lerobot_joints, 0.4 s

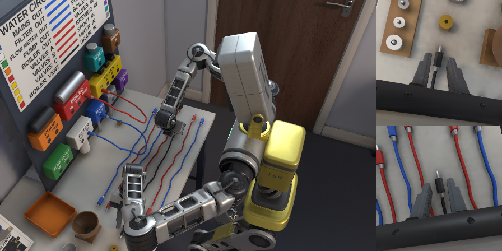R joints 99 18 -115 106 -90 99 -4, 375 -144 30, -1 -53 -85, -100 0 0, 27. L joints 100 56 -117 118 -109 99 -27, 376 339 30, -1 53 -85, 100 1 0, 27. Torso joints 350. Base. Camera -33 853 1265, 22 -63 -75, -94 -35 2
{"right_j1.pos": 98.8, "right_j2.pos": 17.9, "right_j3.pos": -114.6, "right_j4.pos": 105.9, "right_j5.pos": -89.6, "right_j6.pos": 98.6, "right_j7.pos": -3.9, "right_grip.pos": 24, "left_j1.pos": 99.6, "left_j2.pos": 55.6, "left_j3.pos": -117.4, "left_j4.pos": 117.9, "left_j5.pos": -108.8, "left_j6.pos": 99.1, "left_j7.pos": -26.6, "left_grip.pos": 24, "t1.pos": 350.3, "forward.pos": 0.0, "left.pos": 0.0, "turn_left.pos": 0.0}

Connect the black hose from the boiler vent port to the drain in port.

{"right_j1.pos": 97.6, "right_j2.pos": 17.6, "right_j3.pos": -115.4, "right_j4.pos": 105.4, "right_j5.pos": -90.8, "right_j6.pos": 97.6, "right_j7.pos": -3.7, "right_grip.pos": 24, "left_j1.pos": 98.2, "left_j2.pos": 55.2, "left_j3.pos": -117.9, "left_j4.pos": 117.2, "left_j5.pos": -110.0, "left_j6.pos": 97.9, "left_j7.pos": -26.1, "left_grip.pos": 24, "t1.pos": 349.2, "forward.pos": 0.1, "left.pos": 0.0, "turn_left.pos": 0.0}
